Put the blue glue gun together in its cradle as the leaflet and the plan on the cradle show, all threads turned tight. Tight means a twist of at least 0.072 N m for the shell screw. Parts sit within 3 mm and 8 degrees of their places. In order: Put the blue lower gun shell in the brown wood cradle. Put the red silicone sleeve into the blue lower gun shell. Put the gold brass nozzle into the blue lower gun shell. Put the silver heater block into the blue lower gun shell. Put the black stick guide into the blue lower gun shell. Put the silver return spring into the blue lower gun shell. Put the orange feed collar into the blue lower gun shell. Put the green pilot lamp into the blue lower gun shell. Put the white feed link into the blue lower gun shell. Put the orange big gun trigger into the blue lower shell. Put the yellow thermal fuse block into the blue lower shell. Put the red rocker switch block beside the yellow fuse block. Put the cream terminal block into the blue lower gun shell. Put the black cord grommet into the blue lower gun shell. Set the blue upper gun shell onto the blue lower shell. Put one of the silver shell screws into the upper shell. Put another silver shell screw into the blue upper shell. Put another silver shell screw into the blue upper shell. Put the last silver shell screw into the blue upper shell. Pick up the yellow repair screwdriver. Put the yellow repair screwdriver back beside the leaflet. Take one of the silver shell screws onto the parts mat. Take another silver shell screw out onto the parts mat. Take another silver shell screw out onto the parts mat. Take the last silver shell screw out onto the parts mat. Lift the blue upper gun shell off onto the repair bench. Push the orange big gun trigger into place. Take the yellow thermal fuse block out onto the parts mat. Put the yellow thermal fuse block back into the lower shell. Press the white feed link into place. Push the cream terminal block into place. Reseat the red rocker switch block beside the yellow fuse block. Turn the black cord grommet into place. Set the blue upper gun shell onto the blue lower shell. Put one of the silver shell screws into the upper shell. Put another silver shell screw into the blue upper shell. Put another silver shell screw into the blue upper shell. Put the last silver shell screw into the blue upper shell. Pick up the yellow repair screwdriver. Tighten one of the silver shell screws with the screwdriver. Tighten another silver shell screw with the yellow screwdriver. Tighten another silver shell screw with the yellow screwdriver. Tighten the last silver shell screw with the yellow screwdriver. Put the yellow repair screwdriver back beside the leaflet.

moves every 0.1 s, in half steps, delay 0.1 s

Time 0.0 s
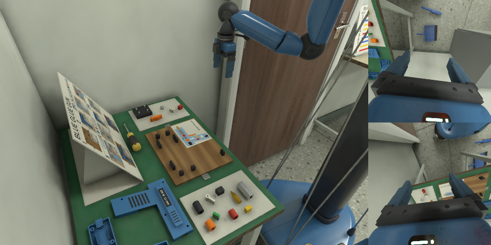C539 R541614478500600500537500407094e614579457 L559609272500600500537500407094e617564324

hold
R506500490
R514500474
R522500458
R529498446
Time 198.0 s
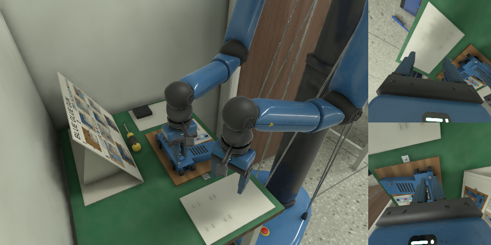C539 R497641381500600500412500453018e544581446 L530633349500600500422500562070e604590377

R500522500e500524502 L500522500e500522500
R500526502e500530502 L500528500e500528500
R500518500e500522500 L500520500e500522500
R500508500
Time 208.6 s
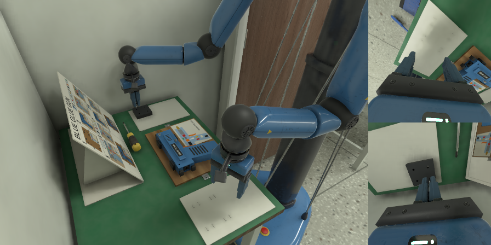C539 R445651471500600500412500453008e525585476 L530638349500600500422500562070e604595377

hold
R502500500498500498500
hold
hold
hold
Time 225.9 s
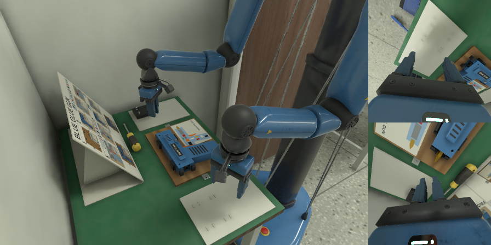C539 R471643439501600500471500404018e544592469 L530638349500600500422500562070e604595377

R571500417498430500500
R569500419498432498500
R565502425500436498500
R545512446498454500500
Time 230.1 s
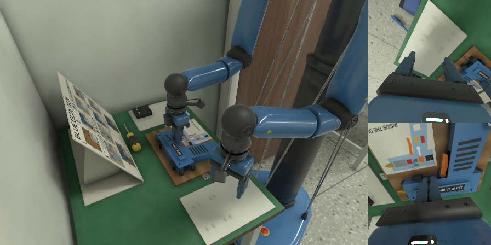C539 R494652413500600500547500412008e554594467 L530639349500600500422500562070e604595377

hold
R504496502
R504494502
R504494502
R504492502
hold
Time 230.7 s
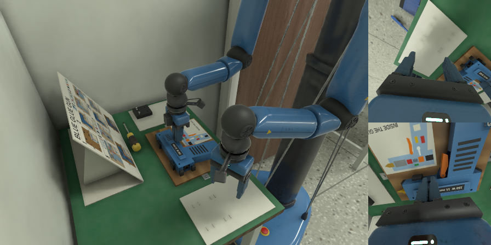C539 R494651414500600500547500412008e554594467 L530639349500600500422500562070e604595377

R502496500
hold
hold
hold
R500498500
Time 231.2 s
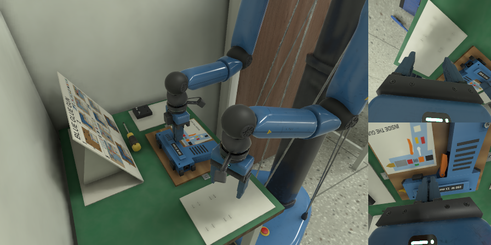C539 R494651414500600500547500412008e554594467 L530639349500600500422500562070e604595377

R498496500
R498496500
R498496500
R500494500
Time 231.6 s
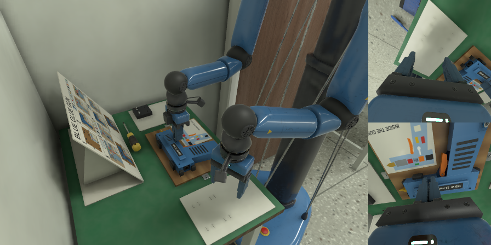C539 R494650413500600500547500412008e554594467 L530638349500600500422500562070e604595377

R500492500
R500492500
R500490500
R500490500
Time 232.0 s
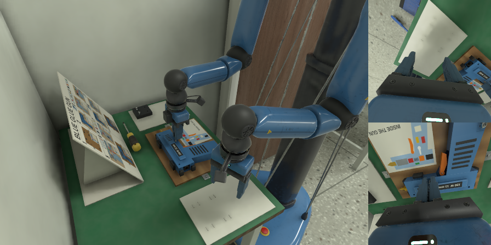C539 R494648413500600500547500412008e553594467 L530639349500600500422500562070e604595377

R500492500
R500492500
R500492500
R500492500
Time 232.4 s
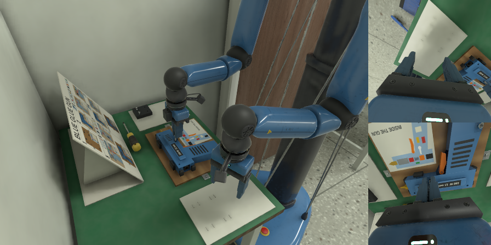C539 R494647413500600500547500412008e553594467 L530639349500600500422500562070e604595377

R500492500
R500494500
hold
hold
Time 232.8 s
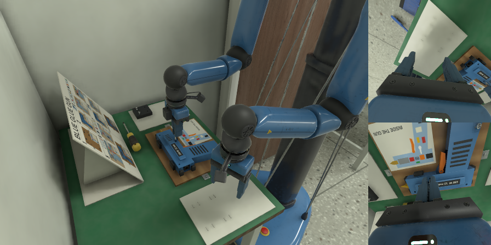C539 R494645413500600500547500412008e553594467 L530638349500600500422500562070e604595377

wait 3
R502502500
hold
R500500500
hold
hold
R490490516500510500500
R478480538500520500500
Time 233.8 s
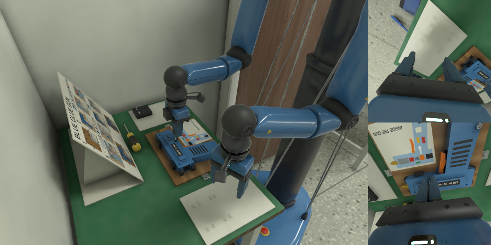C539 R494646413500600500547500412008e553594467 L530638349500600500422500562070e604595377

R463486562500534500500
R449496582500546500500
R443500593502550500500
R441500593502550500500
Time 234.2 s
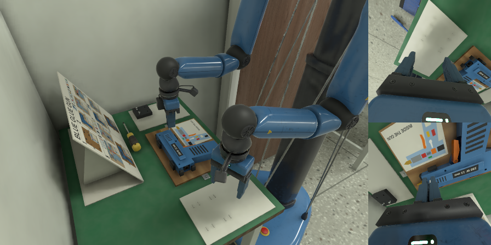C539 R486643426500600499524499403008e553594470 L530638349500600500422500562070e604595377

R441498593502550500500
R443498593502552502500
R443500593502552502500
R443502591500550500500
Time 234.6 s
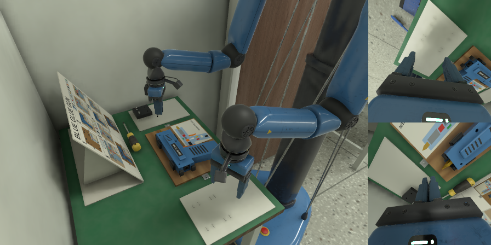C539 R473643447500600500484500401008e548593472 L530639349500600500422500562070e604595377

R447508585500546500500
R453518574502540502500
R470532546502526502500
R488538516
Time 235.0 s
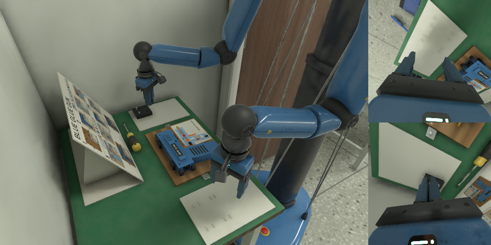C539 R461645466500600500451500413008e540591475 L530638349500600500422500562070e604595377

R498522502500502500500
hold
hold
R500500500
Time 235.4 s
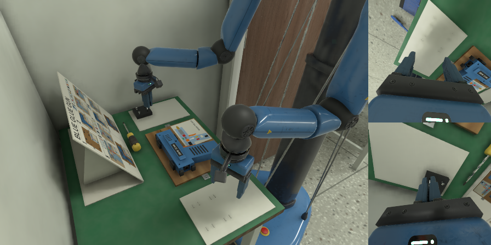C539 R459650468500600500447500415008e539591476 L530638349500600500422500562070e604595377

hold
R500500500
hold
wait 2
R500502500
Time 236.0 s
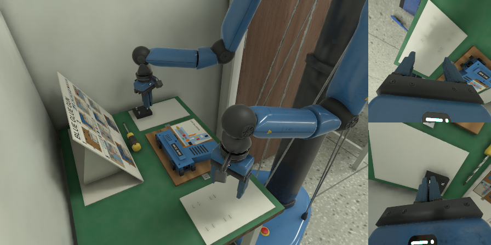C539 R459650468500600500447500415008e539591476 L530638349500600500422500562070e604595377

hold
hold
hold
R500502500
R500506500
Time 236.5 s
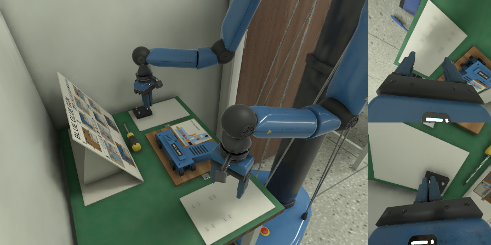C539 R459651468500600500447500415008e539591476 L530638349500600500422500562070e604595377

R500510500
R500510500
R500510500
R500510500
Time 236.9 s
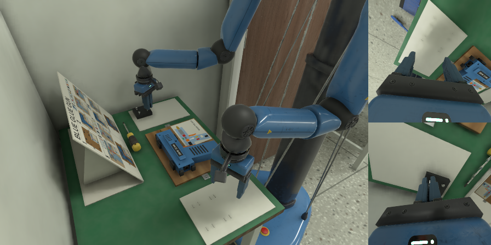C539 R459653468500600500447500415008e539591476 L530638349500600500422500562070e604595377

R500510500
R500510500
R502510500
R502510500
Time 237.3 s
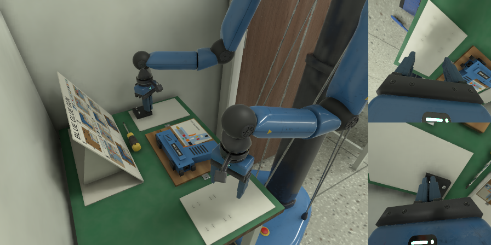C539 R459655468500600500447500415008e538591476 L530638349500600500422500562070e604595377

hold
R500502500
hold
hold
hold
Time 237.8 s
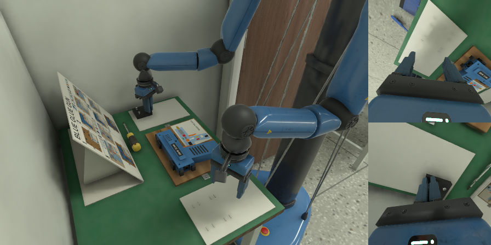C539 R459657468500600500447500415008e539591476 L530638349500600500422500562070e604595377

R500500500500500500510
hold
hold
R500498500
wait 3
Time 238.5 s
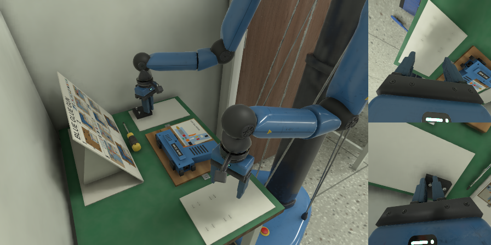C539 R459657468500600500447500415018e538591476 L530638349500600500422500562070e604595377

hold
hold
hold
hold
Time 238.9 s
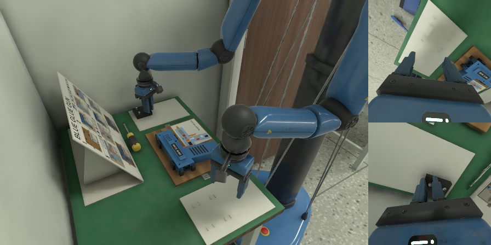C539 R459657468500600500447500415018e538591476 L530638349500600500422500562070e604595377

R500496500 L502500498
R500472500 L508498486
R504448496 L516498472
R522440478500496500500 L518500470
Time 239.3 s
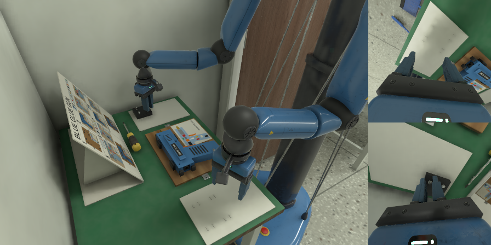C539 R459652468500600500447500415018e539591476 L531638347500600500422500562070e604595377

R542442458500490500500 L514500474
R563464439502486500500 L508498484
R575490427500484500500
R579502421500484498500
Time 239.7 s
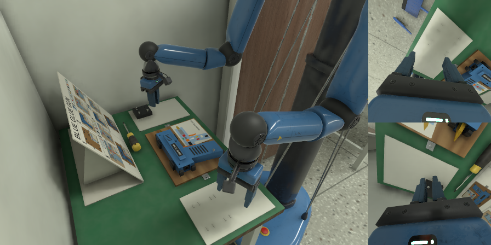C539 R470643457500600500454500411018e546593474 L534638343500600501422499562070e604595377

R579502419500482498500
R579500421500482498500
R579500421498482500500
R579502421498482500500
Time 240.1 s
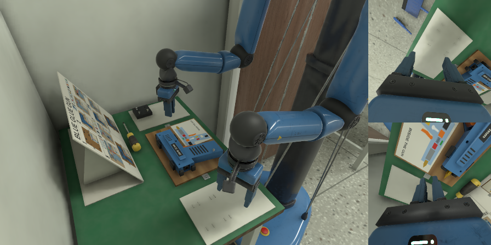C539 R488643440500600501466501406018e557595474 L534638343500600500422500562070e604595377

R579502421500484498500
R579502421500484498500
R579502419498482498500
R579500419498482500500
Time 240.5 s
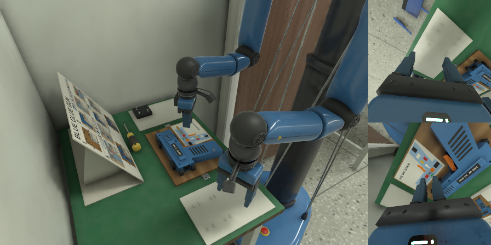C539 R505643422500600501479501402018e563595476 L534638343500600500422500562070e604595377

R579500419498482500500
R579502421498482498500
R573504425500484498500
R551514446500490500500
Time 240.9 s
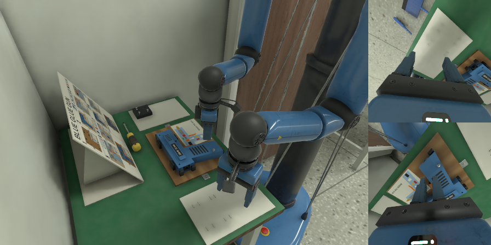C539 R523643405500600501492501400018e563595474 L534638343500600500422500562070e604595377

R530524470498494500500
R512518486
L500500502
R500500500
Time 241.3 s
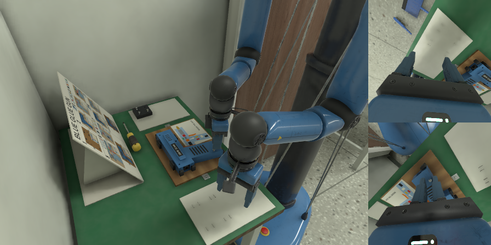C539 R529647399499600500496500400018e563595471 L534638343500600500422500562070e604595377

hold
hold
hold
hold
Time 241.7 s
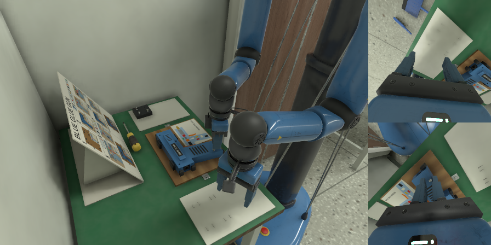C539 R529647399500600500496500400018e563595471 L534638343500600500422500562070e604595377

R502508500
R502516500
R502518500
R502516500
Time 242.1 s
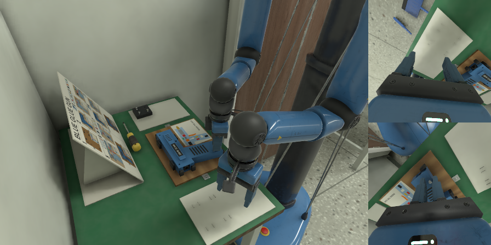C539 R529649399500600500496500400018e563595471 L534638343500600500422500562070e604595377

R500514500
R500512500
R500506500
R500502500
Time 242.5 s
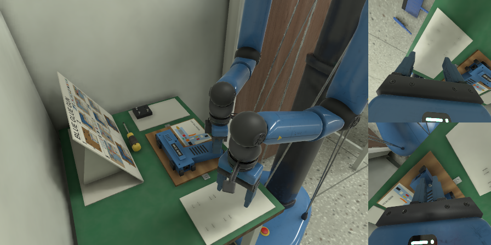C539 R529652399500600500496500400018e563595471 L534638343500600500422500562070e604595377

hold
R500500500500500500482
hold
hold
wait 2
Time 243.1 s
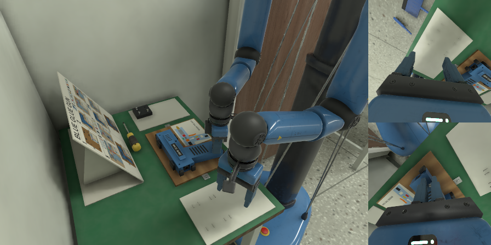C539 R529652399500600500496500400009e563595471 L534638343500600500422500562070e604595377

hold
hold
hold
hold
R502498500
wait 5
R504498502
hold
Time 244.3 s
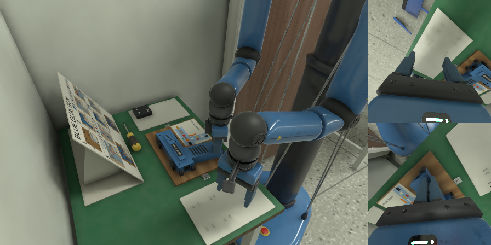C539 R529652399500600500496500400008e563595471 L534638343500600500422500562070e604595377

hold
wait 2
R504496502
R504494502
R504494502
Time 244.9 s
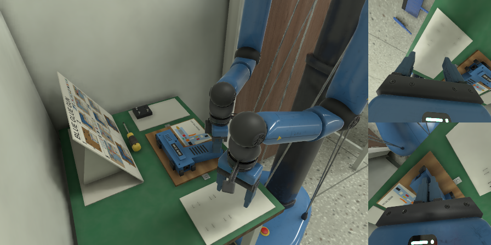C539 R529652399499600500496500400008e563595472 L534638343500600500422500562070e604595377

R504494502
R502494502
hold
R502498502
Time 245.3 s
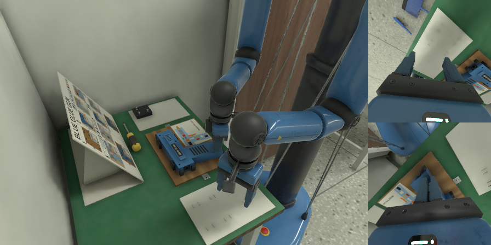C539 R529651399499600500496500400008e563595472 L534638343500600500422500562070e604595377

hold
hold
R500498500
hold
R498496500
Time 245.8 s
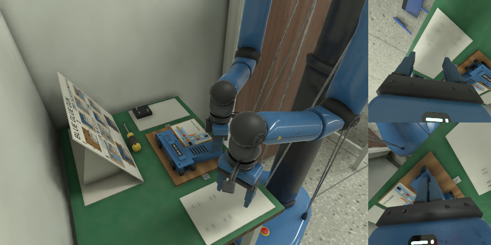C539 R529651399500600500496500400008e563595472 L534638343500600500422500562070e604595377

R498494500
R498494498
R500494498
R500492500
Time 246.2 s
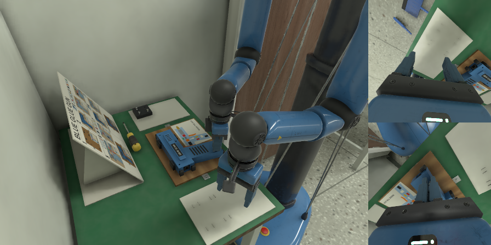C539 R529650399500600500496500400008e563595471 L534638343500600500422500562070e604595377

R500490500
R500490502
R500492500
R500492500
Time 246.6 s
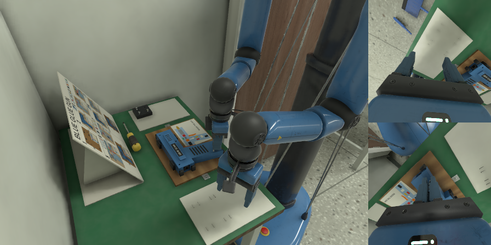C539 R529648399500600500496500400008e563595471 L534638343500600500422500562070e604595377

R500490500
R500492500
R500492500
hold
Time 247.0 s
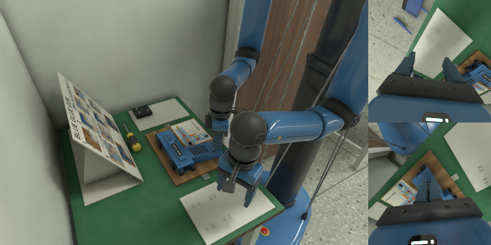C539 R529646399500600500496500400008e563595471 L534638343500600500422500562070e604595377

hold
hold
R488490512500504500500
R474482528500512500500
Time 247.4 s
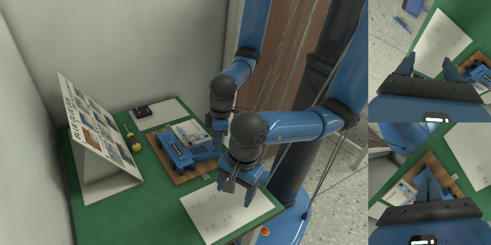C539 R529646399500600500496500400008e563595471 L534638343500600500422500562070e604595377

R454486548500520500500
R437494567500526500500
R429500575500528500500
R427500575502530500500
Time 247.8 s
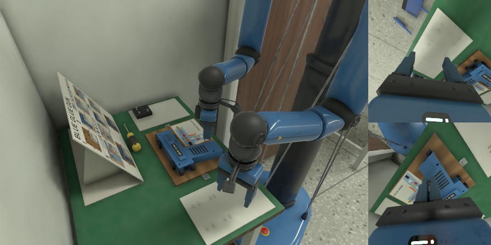C539 R519643409500600500482500402008e564595475 L534638343500600500422500562070e604595377

R427500575502530502500
R429500575502528502500
R429500575502528502500
R427500575500530502500
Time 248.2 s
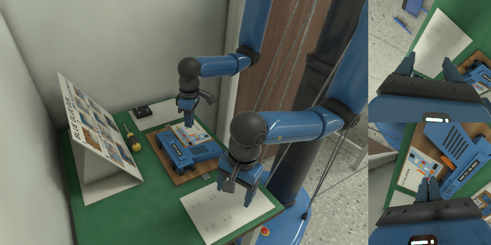C539 R503643426501600500461500408008e564595476 L534638343500600500422500562070e604595377

R427500575500530500500
R427500575502530500500
R427500575502530502500
R427500575502530502500
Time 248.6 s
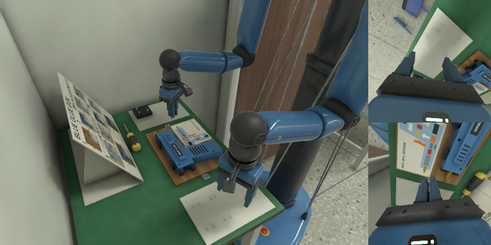C539 R487643442501600500441500419008e559595475 L534638343500600500422500562070e604595377

R427500575502530500500
R427498575500530500500
R427498575500528502500
R429502575502528502500
